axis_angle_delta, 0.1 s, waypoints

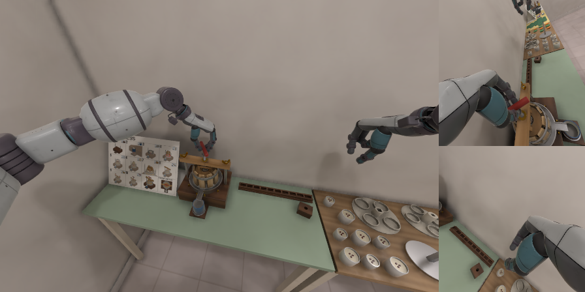R 593 -401 405, 0 1 -100, 100 9 0, 11, tips 22 36 153, 23 80 155, 8 54 93. L 696 136 306, -3 3 -100, -39 92 4, 12, tips 22 -41 153, 34 -74 155, 9 -73 154. Base. Head 6 38. Camera 156 9 746, 78 8 -62, 11 -99 0

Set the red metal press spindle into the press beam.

right position: 0.0 0.0 0.0; rotation: -0.02 0.17 -0.99 0.3; gripper: 1.1; thumb: 0.0 -0.1 0.0; index: -0.1 0.1 -0.1; middle: 0.0 0.0 0.0
left position: 0.0 0.0 0.0; rotation: 0.12 -0.35 0.93 0.4; gripper: 0.0; thumb: 0.1 -1.9 -0.6; index: -0.2 1.0 -0.3; middle: 0.0 0.9 -0.3
base: 0.0 0.0 0.0
head: -0.5 0.1
